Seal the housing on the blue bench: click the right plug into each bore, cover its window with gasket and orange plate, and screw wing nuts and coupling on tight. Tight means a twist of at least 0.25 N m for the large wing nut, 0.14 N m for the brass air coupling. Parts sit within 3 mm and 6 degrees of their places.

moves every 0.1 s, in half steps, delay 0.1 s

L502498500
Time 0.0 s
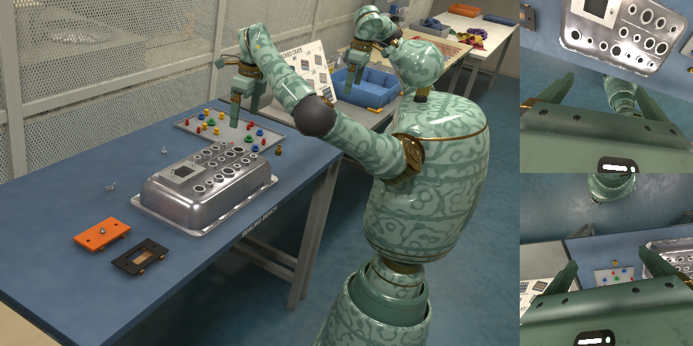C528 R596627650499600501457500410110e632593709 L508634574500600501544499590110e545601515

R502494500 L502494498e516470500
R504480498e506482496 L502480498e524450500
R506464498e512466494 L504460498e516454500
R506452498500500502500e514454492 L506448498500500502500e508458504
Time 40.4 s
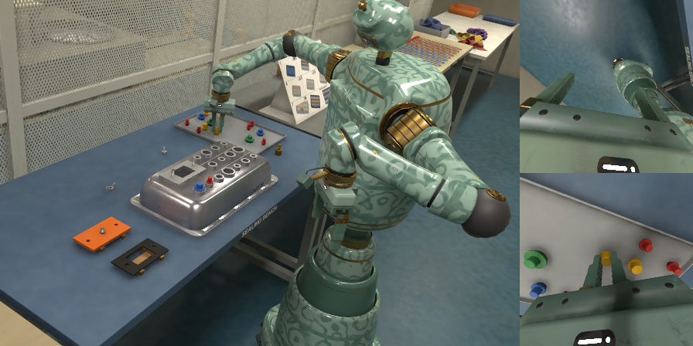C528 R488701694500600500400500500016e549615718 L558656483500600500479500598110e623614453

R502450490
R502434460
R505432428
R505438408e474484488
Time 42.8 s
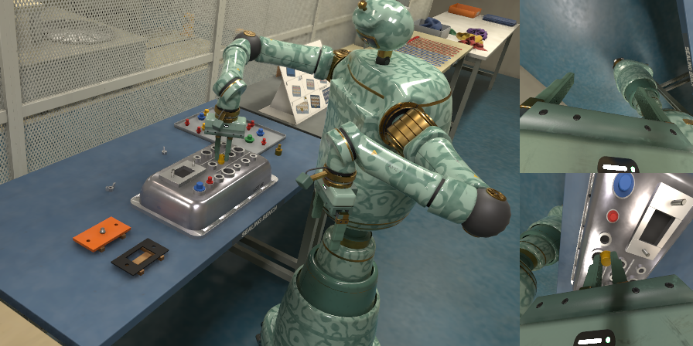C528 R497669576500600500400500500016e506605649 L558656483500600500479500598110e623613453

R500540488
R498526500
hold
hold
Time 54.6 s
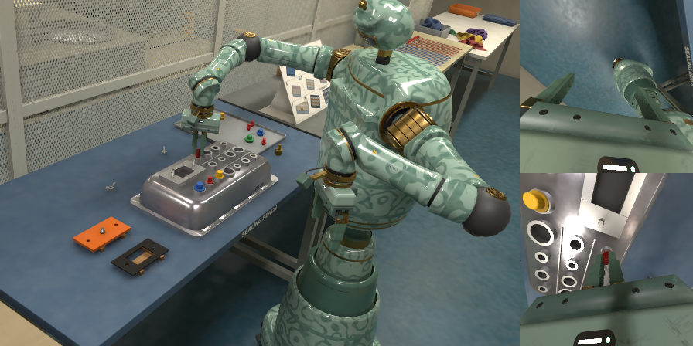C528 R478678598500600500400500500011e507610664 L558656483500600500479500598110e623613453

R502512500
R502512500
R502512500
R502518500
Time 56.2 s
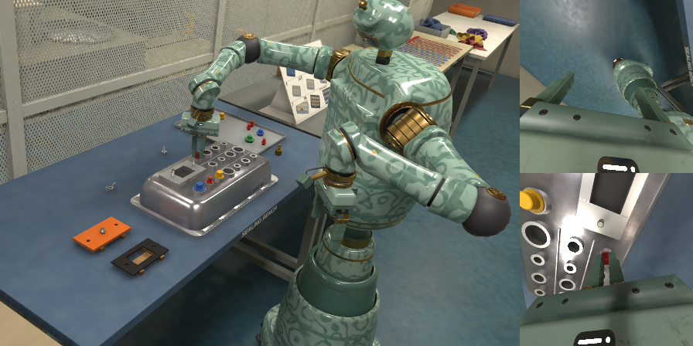C528 R478679598500600500400500499011e507610664 L558656483500600500479500598110e623613453

hold
R502498500500500500512
hold
hold
R500494502
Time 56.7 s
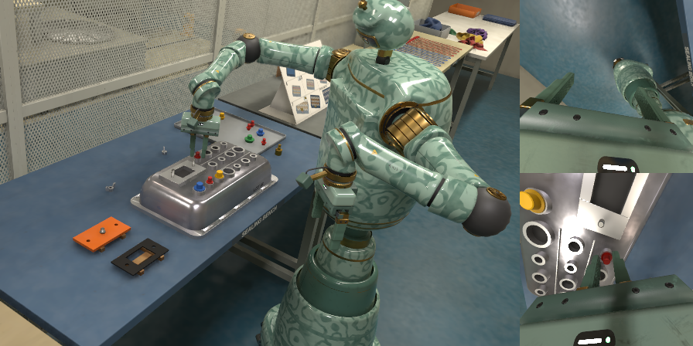C528 R479679598500600500400500499023e507610664 L558656483500600500479500598110e623613453

R500472504
R500452512500500500509
R498456546
R499474584
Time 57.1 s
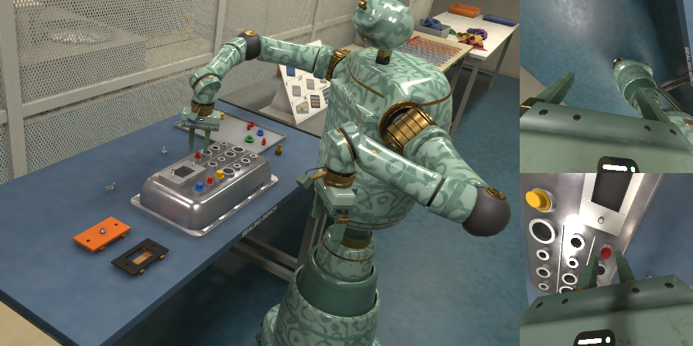C528 R478674599499600500400499499032e507607665 L558656483500600500479500598110e623613453

R499490606
R501502612
R501510610
R499516610
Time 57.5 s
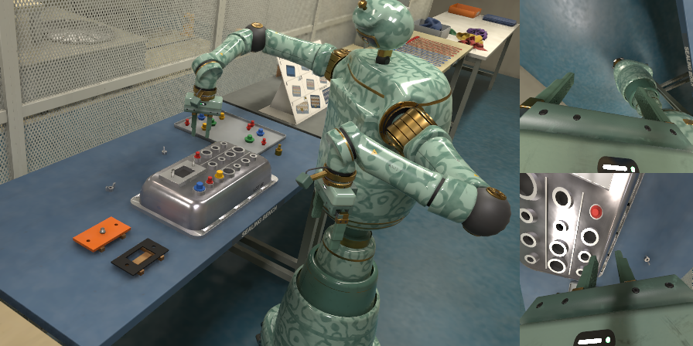C528 R478671619499600500400499499032e513605682 L558656483500600500479500598110e623613453

R499520610
R499524610
R501526610
R501524610
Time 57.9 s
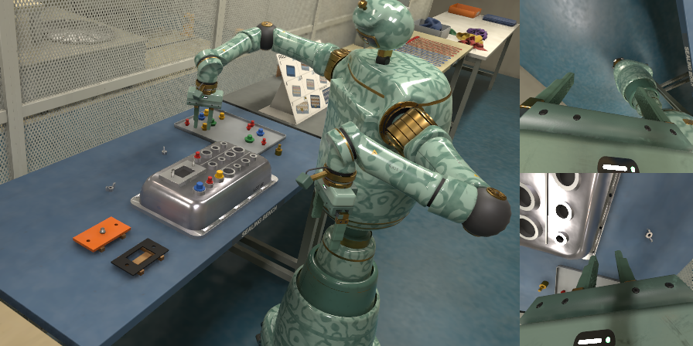C528 R477676645499600500400499499032e526607701 L558656483500600500479500598110e623613453

R499524608
R499526608
R499524608
R499524608
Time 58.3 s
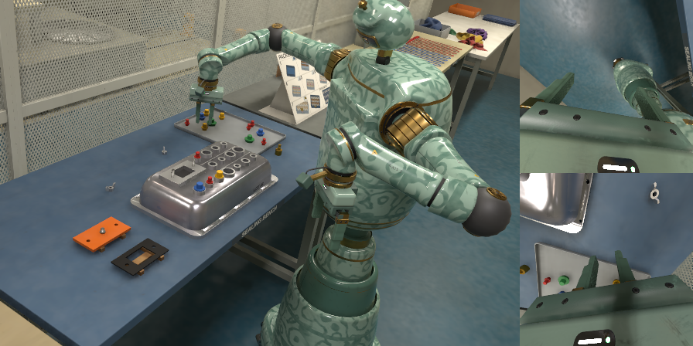C528 R477681668500600500400500499032e536610710 L558656483500600500479500598110e623613453

R499524610
R499526608
R499528600
R501532586
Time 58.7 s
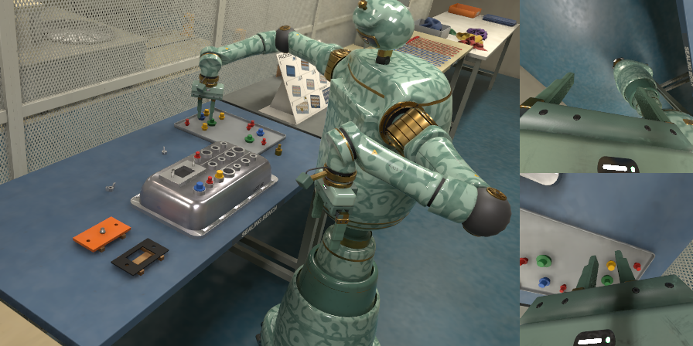C528 R476687691500600499400500499032e543612715 L558656483500600500479500598110e623613453

R501538556
R500540526
R500526506
hold
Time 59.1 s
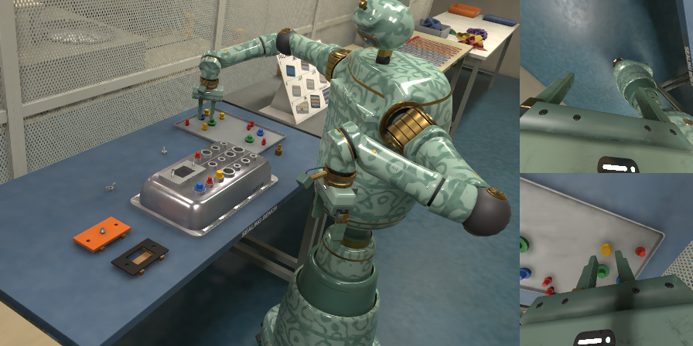C528 R476695701500600500400500499032e543614715 L558656483500600500479500598110e623613453

hold
hold
hold
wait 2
R500500498
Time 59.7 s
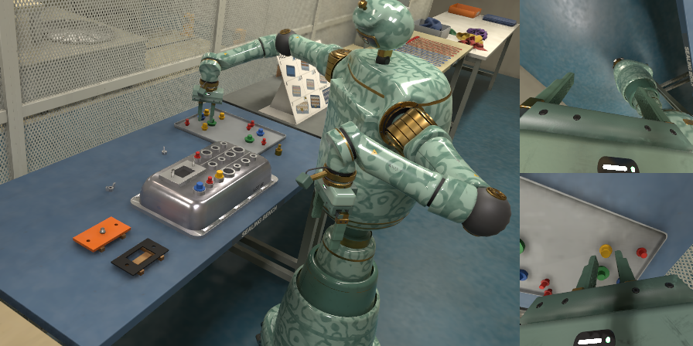C528 R476695701500600500400500499032e543614715 L558656483500600500479500598110e623613453

hold
hold
hold
R502506500500500500490
R502514498
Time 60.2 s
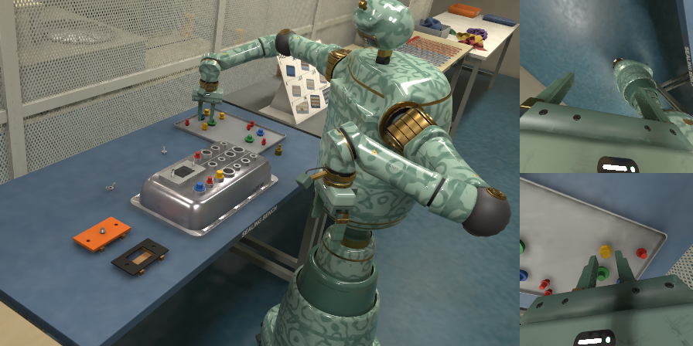C528 R476696701500600500400500500030e543614715 L558656483500600500479500598110e623613453

R502520498
R502518500
R502516502
R500512500
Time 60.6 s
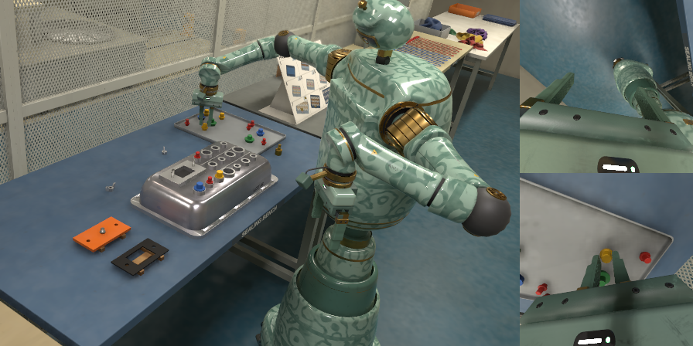C528 R476700701500600500400500499022e542616714 L558656483500600500479500598110e623613453

R500510500
R500510500
hold
hold
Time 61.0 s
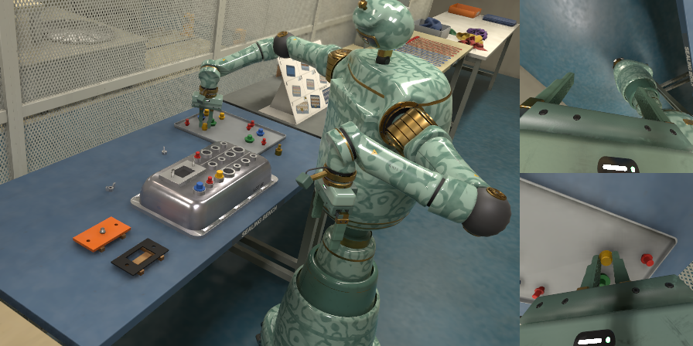C528 R476701701500600500400500500022e541616714 L558656483500600500479500598110e623613453

hold
R500502500500500500478
hold
hold
hold
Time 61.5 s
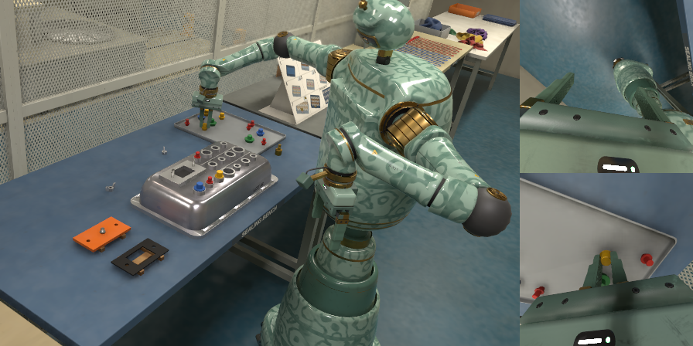C528 R476701701500600500400500500017e541616714 L558656483500600500479500598110e623613453

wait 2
R502476496
R502450488
R506438458e506476506
R509442424500500498500
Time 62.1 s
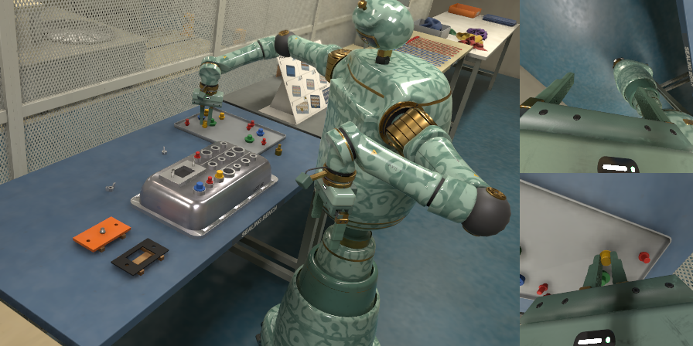C528 R477695699499600500400499500017e543613715 L558656483500600500479500598110e623613453

R511450402
R513456394
R513458392
R513458394
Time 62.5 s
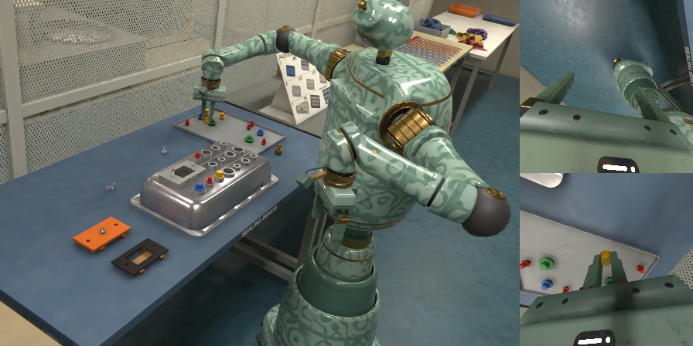C528 R479685681500600501400500499017e541611714 L558656483500600500479500598110e623613453

R513458390
R513460392
R513458392
R515458392e452474452
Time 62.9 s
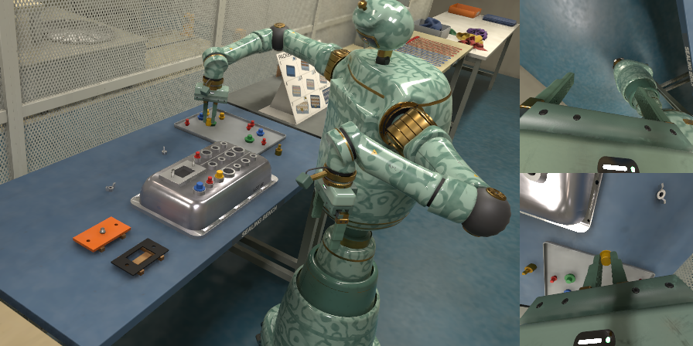C528 R482676656500600501400500500017e531608706 L558656483500600500479500598110e623613453

R515462392
R513470392
R513482388
R513490388
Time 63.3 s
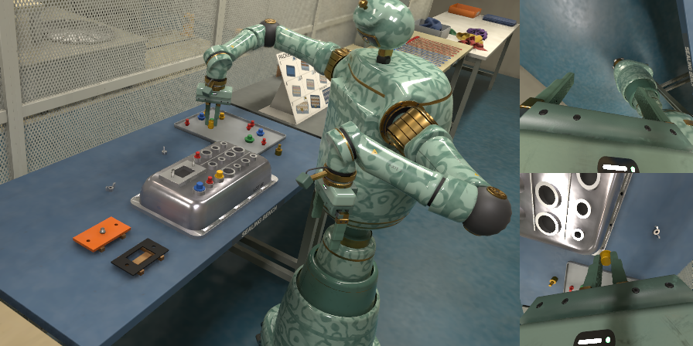C528 R485669636500600501400500500017e523604696 L558656483500600500479500598110e623613453

R515496388
R515498386
R515500388
R513502392
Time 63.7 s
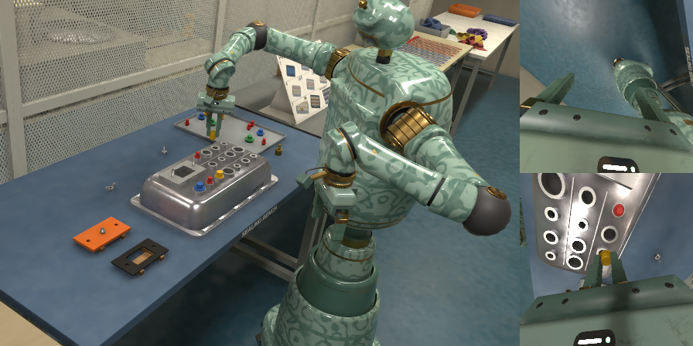C528 R488668609500600501400500499017e510604674 L558656483500600500479500598110e623613453

R511512410
R507524432
R504536464
R502538488
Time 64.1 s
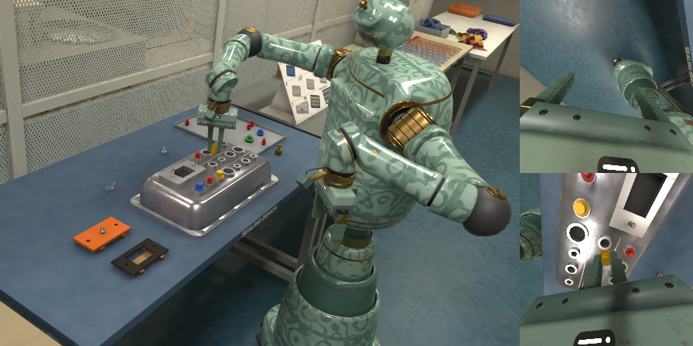C528 R491671591501600501400501499017e507607661 L558656483500600500479500598110e623613453

R502526500
hold
hold
hold
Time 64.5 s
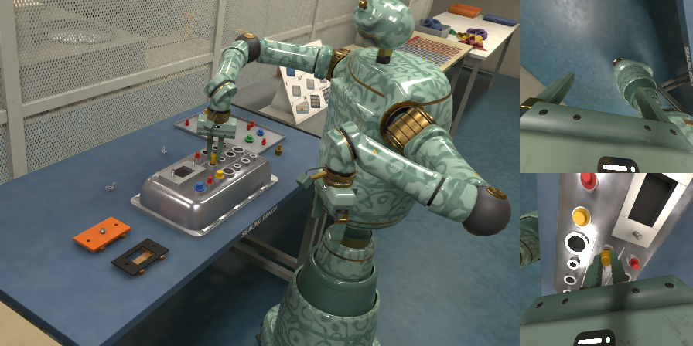C528 R491676591500600500400500499017e506609660 L558656483500600500479500598110e623613453

hold
hold
hold
R500498502
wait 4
R500502502
R500506502
R502510502
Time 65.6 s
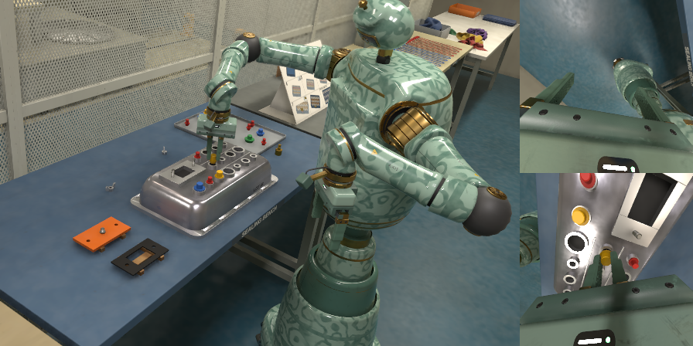C528 R491676591500600500400500499017e507609661 L558656483500600500479500598110e623613453

R502510500
R502510500
R500510500
R500512502
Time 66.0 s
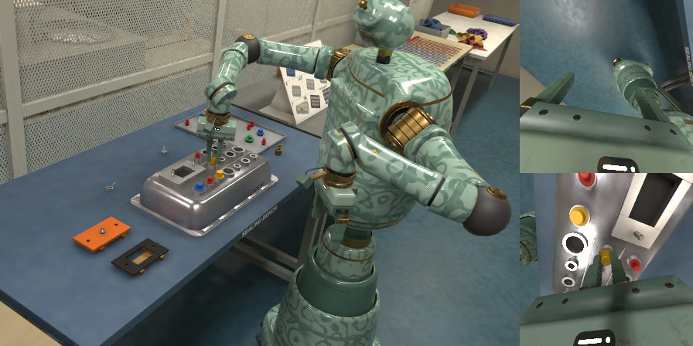C528 R491678591500600500400500499017e507611661 L558656483500600500479500598110e623613453

R502512502
R502514502
R502518502
R502524502
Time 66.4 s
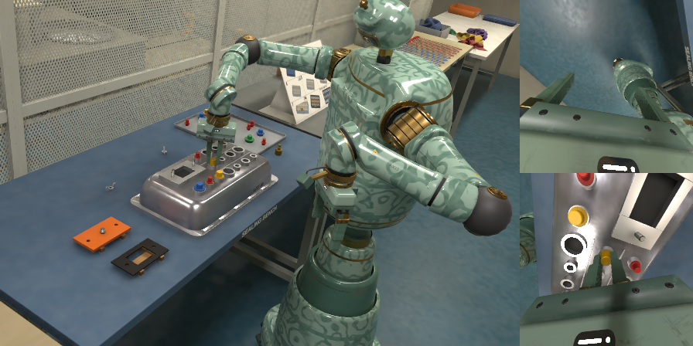C528 R491679591500600500400500500017e507611661 L558656483500600500479500598110e623613453

R502528502
R498500500500500500500
R500500502
hold
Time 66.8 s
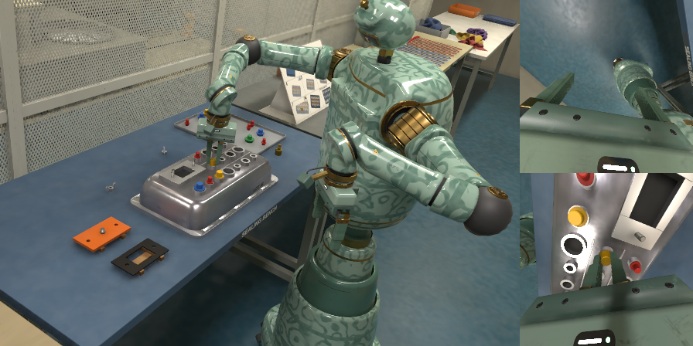C528 R491679591500600499400500500016e507611661 L558656483500600500479500598110e623613453

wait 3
R502498502
R502496502502500500500
hold
hold
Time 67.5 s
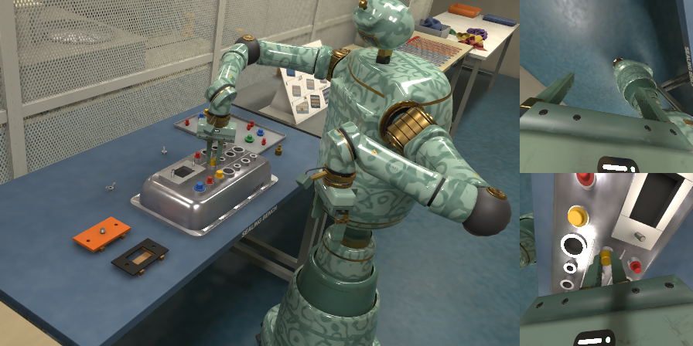C528 R491679591500600499400500500016e507611661 L558656483500600500479500598110e623613453

R502498502502500500512
hold
hold
R500494500
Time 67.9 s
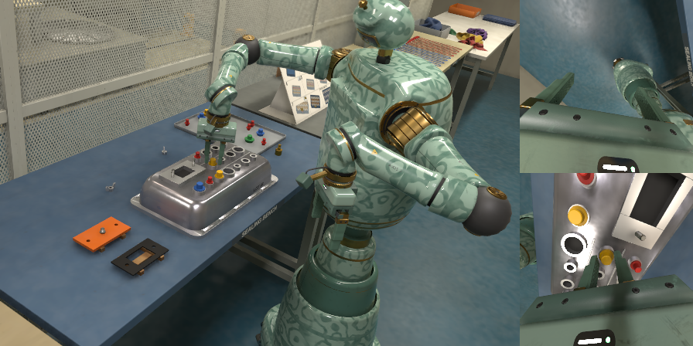C528 R491679591500600500400500500028e507611661 L558656483500600500479500598110e623613453

R500472502
R504452512500500500504
R514454544
R525472580
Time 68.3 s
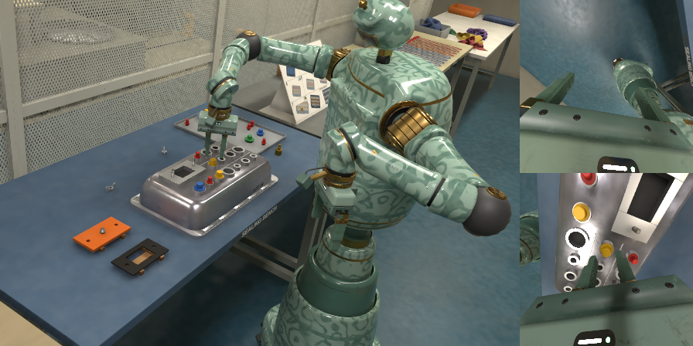C528 R492672595499600500400499500032e508606665 L558656483500600500479500598110e623613453

R531488600500500498500
R533496608
R535502608
R535502608
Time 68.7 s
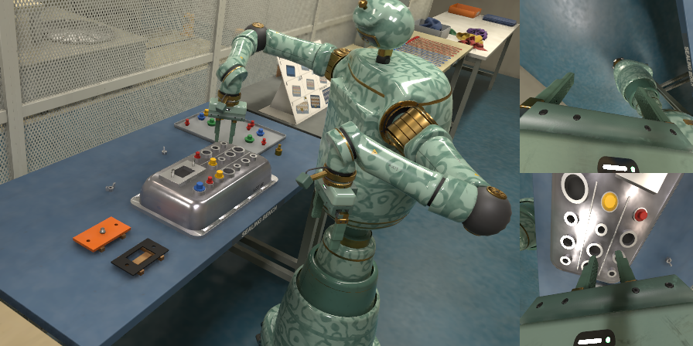C528 R498670616499600499400499500032e516605687 L558656483500600500479500598110e623613453

R535502608
R535504608
R533512608
R533520606
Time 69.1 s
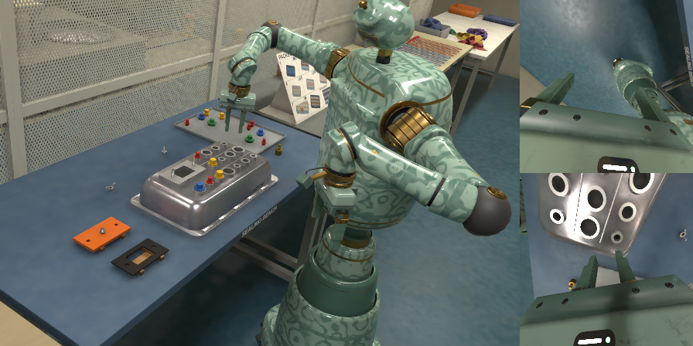C528 R505672639499600499400499500032e532606706 L558656483500600500479500598110e623613453

R533528604
R535534604
R533538604
R533538602
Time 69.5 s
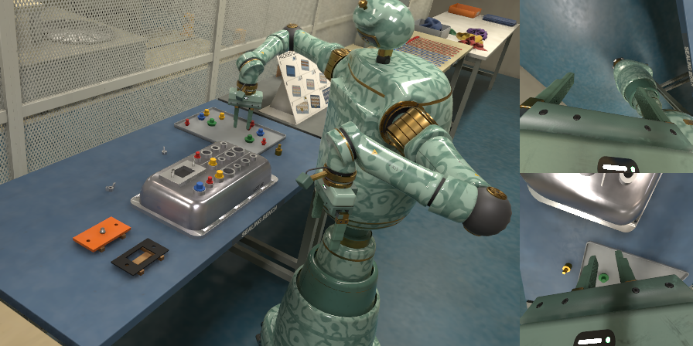C528 R511678660500600499400500500032e552611720 L558656483500600500479500598110e623613453

R533540602
R531538598
R529540592
R525544580
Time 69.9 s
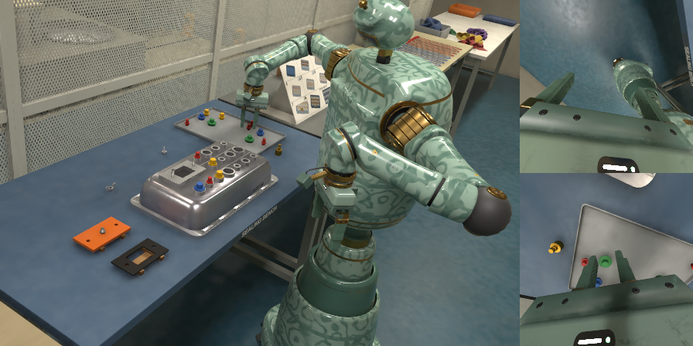C528 R518687681500600500400500500032e572613725 L558656483500600500479500598110e623613453

R516546550e534506502
R508542524e508508498
R502524508
hold
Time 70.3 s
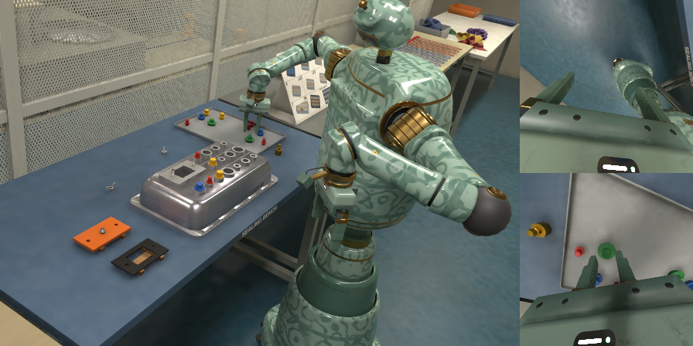C528 R520695688500600500400500500032e576614726 L558656483500600500479500598110e623613453

R502500498
hold
R500502500500500500495
R500508502
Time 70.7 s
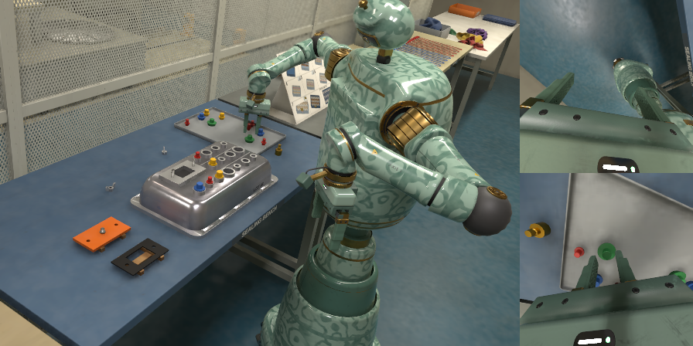C528 R520695688500600500400500500027e576614726 L558656483500600500479500598110e623613453

R500514504
R500518504
R500518502
R502516500
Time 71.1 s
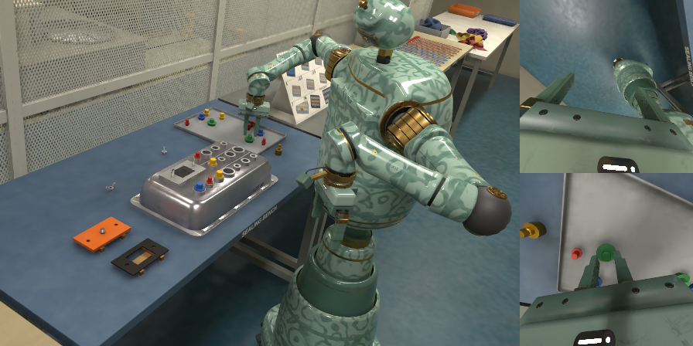C528 R520698689500600500400500500027e575614726 L558656483500600500479500598110e623613453

R500512498
R500510500
R500510500
hold
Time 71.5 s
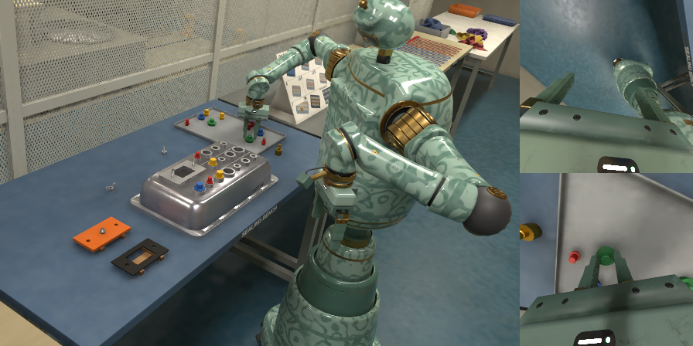C528 R520701688500600500400500500027e573614726 L558656483500600500479500598110e623613453

R502502500
hold
R502502500500500500472
hold
hold
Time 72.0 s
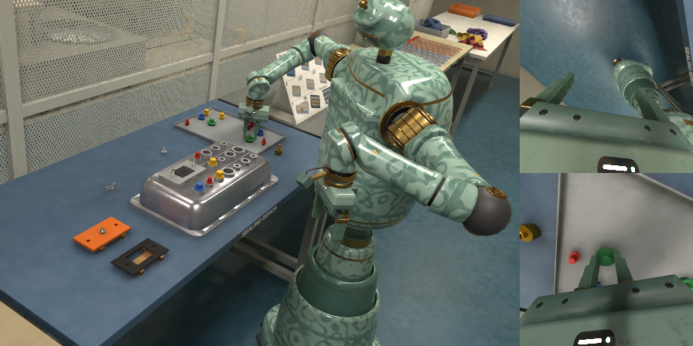C528 R520701688500600500400500500018e573614726 L558656483500600500479500598110e623613453

hold
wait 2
R500476498
R498448490
R494434462
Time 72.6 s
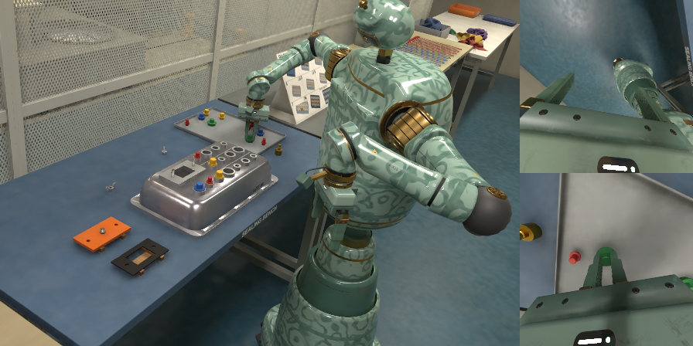C528 R520700688500600500400500500016e574614726 L558656483500600500479500598110e623613453

R489438432
R483444410
R481450402
R483452400
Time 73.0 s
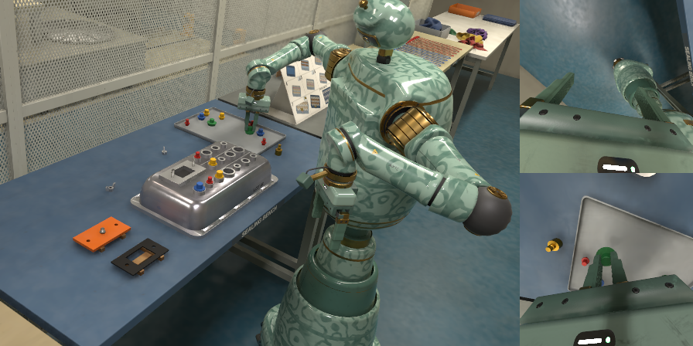C528 R517686673500600501400500500016e563612724 L558656483500600500479500598110e623613453

R485452400
R483450398e400476457
R483452398e402468449
R483456400
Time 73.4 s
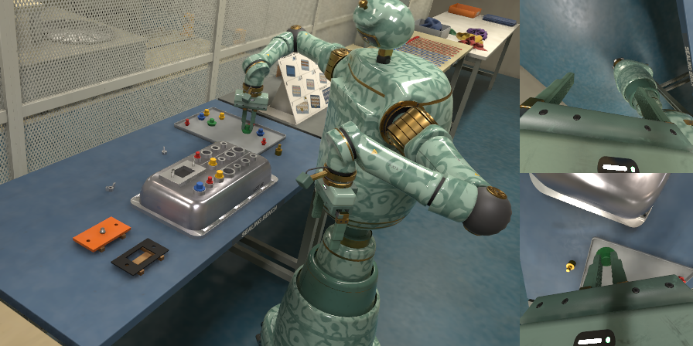C528 R514675652499600501400499500016e543608715 L558656483500600500479500598110e623613453

R483462398
R481474394
R481484390
R481494390
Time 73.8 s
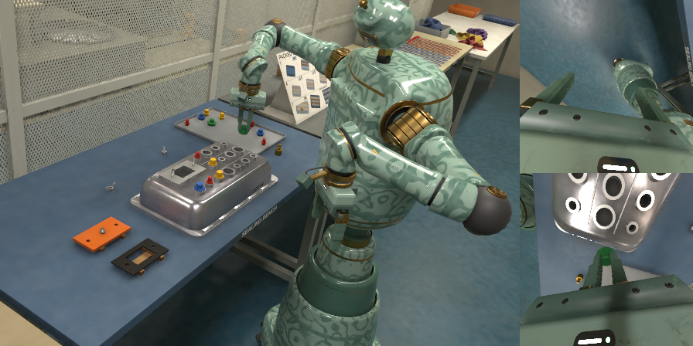C528 R511668630500600501400500500016e523604697 L558656483500600500479500598110e623613453

R481498388
R481500390
R481500390
R481502388
